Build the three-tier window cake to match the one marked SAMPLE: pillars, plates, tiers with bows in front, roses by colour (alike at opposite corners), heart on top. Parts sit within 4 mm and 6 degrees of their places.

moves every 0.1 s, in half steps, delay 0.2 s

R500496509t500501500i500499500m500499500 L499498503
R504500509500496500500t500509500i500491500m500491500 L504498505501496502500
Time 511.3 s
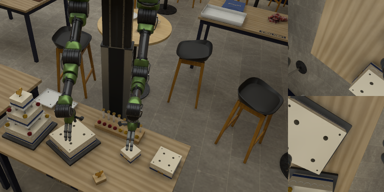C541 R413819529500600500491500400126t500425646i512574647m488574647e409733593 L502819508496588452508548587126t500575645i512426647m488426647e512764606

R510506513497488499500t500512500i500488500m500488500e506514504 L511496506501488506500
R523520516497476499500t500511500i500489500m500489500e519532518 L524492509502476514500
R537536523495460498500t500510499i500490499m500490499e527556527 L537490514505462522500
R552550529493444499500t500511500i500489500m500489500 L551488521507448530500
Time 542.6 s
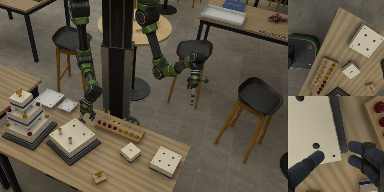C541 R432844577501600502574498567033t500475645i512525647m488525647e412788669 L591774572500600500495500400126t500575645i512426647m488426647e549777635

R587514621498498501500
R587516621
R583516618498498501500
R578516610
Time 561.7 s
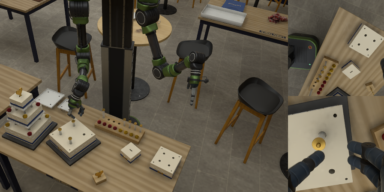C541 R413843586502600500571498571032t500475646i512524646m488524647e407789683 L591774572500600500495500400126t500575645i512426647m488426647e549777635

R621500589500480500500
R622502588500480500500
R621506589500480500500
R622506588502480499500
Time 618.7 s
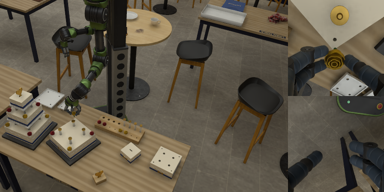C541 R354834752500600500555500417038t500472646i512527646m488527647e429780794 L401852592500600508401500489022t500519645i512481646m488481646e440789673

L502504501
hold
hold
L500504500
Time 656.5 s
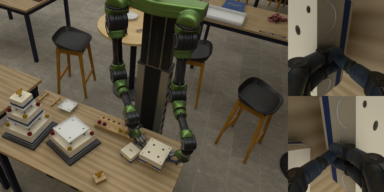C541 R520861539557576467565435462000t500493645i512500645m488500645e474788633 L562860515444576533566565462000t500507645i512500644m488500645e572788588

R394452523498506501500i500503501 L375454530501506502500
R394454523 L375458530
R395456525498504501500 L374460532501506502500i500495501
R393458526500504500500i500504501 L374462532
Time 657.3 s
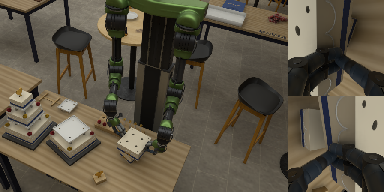C541 R484847548556575464563434459000t500492646i512499645m488499645e471789647 L525847522445576536563565459000t500507646i512500644m488500645e569789592

R393464526t500503499 L372466531501506502500
R391466527499504503500 L372466533t500497499m500496501
R391468527501504502500 L372468533500506500500
R391470527501506502500 L372468533500506500500
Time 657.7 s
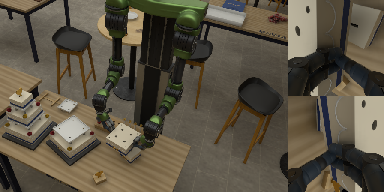C541 R466842552554575463562434457000t500492645i512499644m488499644e472789648 L507842526446576537562565457000t500507646i512500644m488500645e566788588

R391470527t500503499 L371470534500506500500t500498499i500494502
R391472527501504502500i500506502 L371470534500506500500t500498498
R390474529501504502500 L371472534
R390478529501504502500 L371476534500506500500m500495501
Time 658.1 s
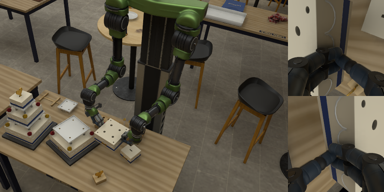C541 R448838557553575461560434455000t500492645i512498644m488499644e472789645 L488837530447576539561565456000t500508646i512500644m488501645e559787583

R390480529501506502500 L369478535
R390484529 L369482535501506502500
R390488529501506502500t500502499 L369484535499506503500i500494502
R391492531 L369488535499506503500
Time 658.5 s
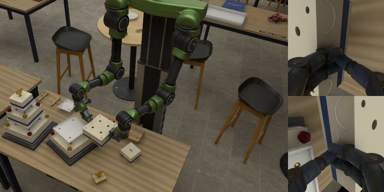C541 R430834562552575460559434454000t500492645i512499644m488499644e467789640 L469834534449576540560565454000t500508645i512500644m488501644e549784578

R391494531501504502500 L370492536498506501500
R391496531501504502500 L370494536500506500500t500498499m500494502
R392500529501506502500 L370496536500506500500
R395502530i500507502 L373498535498506501500
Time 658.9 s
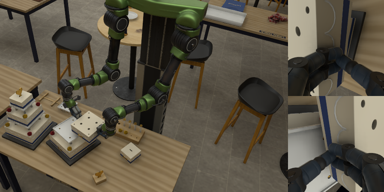C541 R411833567551575458558434452000t500491645i512498644m488499644e459788635 L449833538449575542559566453000t500508645i512500644m488501644e536778573

R400504527501504502500 L380498536498506501500
R415506525501504502500 L394500532
R432506519t500502499 L412500528498504501500
R459504512 L440500522i500494502
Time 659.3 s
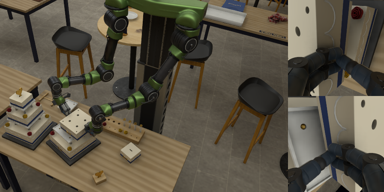C541 R393834572550575457556434451000t500491645i512498644m488499644e449786631 L431834542451575543557566451000t500509645i512500644m488501644e521769570

hold
Lt500498499m500493502
Rt500502499i500508502 L491494510
hold
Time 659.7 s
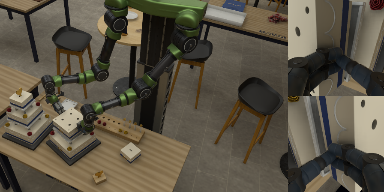C541 R385835575550575456556434450000t500491645i512498644m488499644e444784630 L422835544451576544557566450000t500509644i512500644m488501644e515764569

hold
R509510496 L491504509
R509518496 L493512508
L493512510t500498499
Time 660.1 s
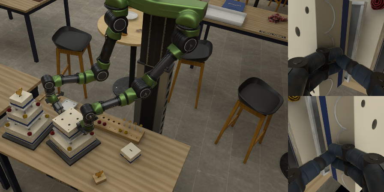C541 R385835575549575456556434450000t500491644i512498643m488499644e444784630 L422834544451575544557566450000t500509644i512500644m488502643e515764569

R511510495t500501500
Lt500499500
Rt500501499
Ri500509503
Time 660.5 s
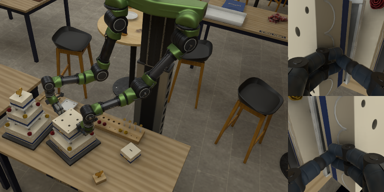C541 R385837575549575456556434450000t500491645i512498643m488499644e444784630 L422837544451575544557566450000t500509644i512500644m488502643e514764568

hold
R514500496 L494496507498502501500
R517500499497504503500 L494496505497506503500m500492502
R523502503495510504500 L495496502494510505500
R523506503495510504500 L495500504i500494502m500492503
R520510500 L494506507
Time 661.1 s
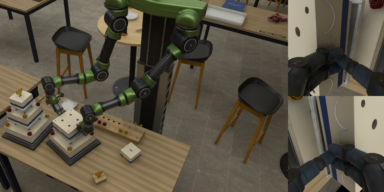C541 R385837575548575455556434450000t500490644i512498643m488499644e446785631 L422837544451575544556566449000t500509645i512500644m488502643e514764568

R514514498t500501500m500505502 L495510509
R511516495 L493510510m500492503
L493506508i500494502
L493502510t500499499
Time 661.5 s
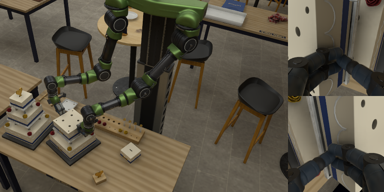C541 R386839576546575452555434449000t500490644i512498643m488499644e448786632 L422839544451576544553565446000t500509645i512501644m488502643e514763568

hold
hold
hold
Rm500504502
hold
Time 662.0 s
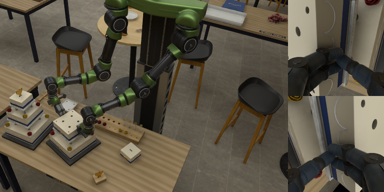C541 R386840575546575452555434449000t500490644i512498643m488499644e448786632 L422840544451576544553565446000t500510644i512501643m488502643e514763568

R508500499 L496496506i500495503m500491503
R505500502 L501496502
R501500506 L504496498i500495502
R497498508i500509503 L509496496
R493498510m500502501 L512496492
R492496512i500506502 L514494492t500499500i500498501m500495502
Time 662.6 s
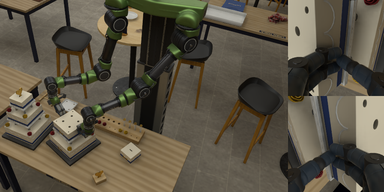C541 R386841576546575452555434449000t500491644i512501644m488502645e448785632 L422840543451576544553565446000t500509644i512498645m488498644e514763568

R493488510t500503498i500499500m500498499 L512488492t500495499i500502500m500501500
R496476506t500507497i500495498m500496498 L509476496t500492497i500504498m500505498
R499460503i500494498 L506460499t500493498m500506498
R502448504t500503500i500498500m500498500 L504446500t500497499i500502499m500503499
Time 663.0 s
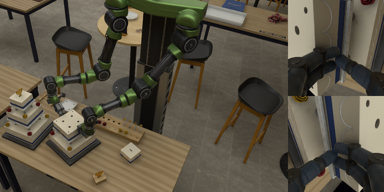C541 R384839578546575452555434449000t500493643i512504645m488502645e447785632 L424838542451576544553565446000t500506643i512497646m488495645e516764568

R503446503t500499501i500500501m500501500 L503446501t500501501i500499500m500500501
R503454503t500499501 L503454501
R503470501 L503470501
Lt500499500i500501500
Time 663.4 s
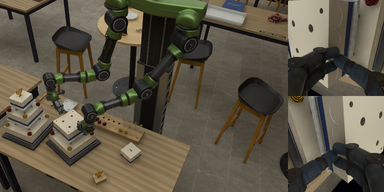C541 R384832578545575452555434449000t500493644i512504646m488503645e447785632 L424831542451576543553565446000t500506644i512496645m488495646e517766569

Rt500502500i500498500m500498500 Lm500501499
Rt500505498i500496498m500496499
Rt500506497i500495497m500495498 Lm500502499
Rt500501500i500499500m500499500 Lt500499500
Rt500500501 Lt500498500
